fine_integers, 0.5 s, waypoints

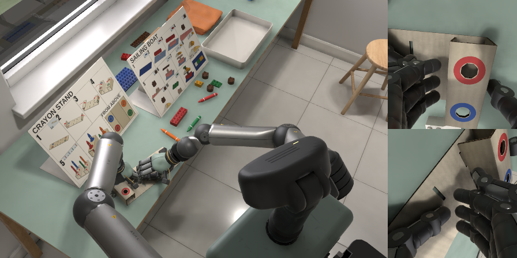R 617 -60 24, 42 58 -69, 41 56 72, 5, tips 0 -11 144, 23 11 146, 0 11 147, -23 11 147. L 628 19 40, 1 -11 -99, 2 99 -11, 56, tips 0 51 145, 23 -22 146, 0 -23 147, -23 -22 147. Base. Camera -32 379 1336, 41 -45 -79, -71 -71 3
61665,-6023,2425,8259,25589,10864,466,0,-1130,14398,2303,1062,14650,0,1106,14662,-2303,1073,14655,62815,1922,3967,286,31252,-1789,5646,0,5136,14481,2303,-2238,14634,0,-2280,14688,-2303,-2233,14677,0,0,0

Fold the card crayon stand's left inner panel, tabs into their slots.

61501,-6140,5337,8306,25725,10739,2681,0,-3312,14988,2303,1113,14648,0,1112,14648,-2303,1112,14647,62842,1881,8384,281,31262,-1788,5671,0,5085,14483,2303,-2273,14629,0,-2273,14681,-2303,-2193,14710,6,5,4
